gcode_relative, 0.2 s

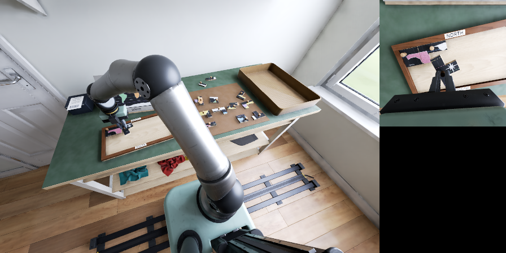R 494 348 87, 0 0 -100, -5 -100 0, 10. Base. Camera 3 128 631, 57 -18 -80, -30 -95 0

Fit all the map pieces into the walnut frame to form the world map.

G91 G1 X-15.1 Y46.0 Z-3.2 A0.1 B0.0 C-5.5 S0.4
